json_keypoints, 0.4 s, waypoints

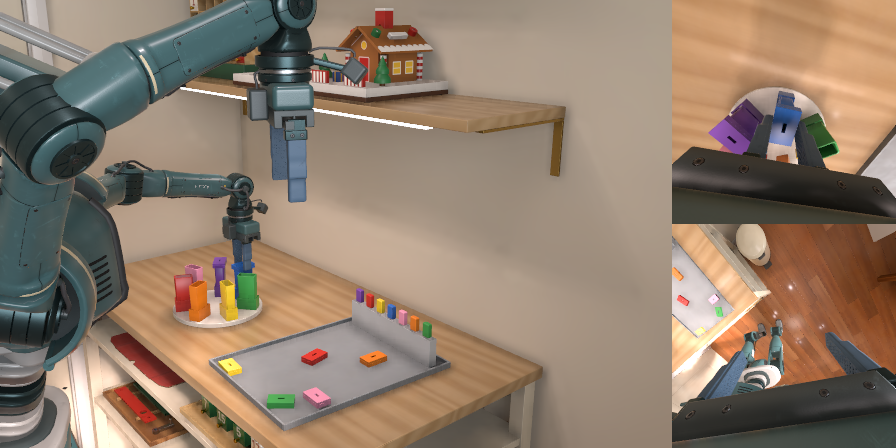R 388 -284 540, 0 0 -100, 0 -100 0, 110. L 418 637 110, 0 -1 -100, 45 -89 1, 31. Base. Camera 245 -1128 737, 23 93 -28, 97 -24 -1
{"right": {"points": [388.2, -283.6, 659.9, 388.3, -218.5, 539.9, 388.2, -348.5, 539.9]}, "left": {"points": [417.9, 637.5, 229.9, 429.4, 613.9, 110.0, 406.6, 659.6, 109.8]}, "base": [0.0, 0.0, 0.000]}

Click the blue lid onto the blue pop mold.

{"right": {"points": [388.1, -283.3, 659.6, 388.1, -218.4, 539.5, 388.1, -348.4, 539.6]}, "left": {"points": [417.9, 637.4, 228.9, 432.0, 608.8, 109.1, 404.0, 664.7, 108.7]}}
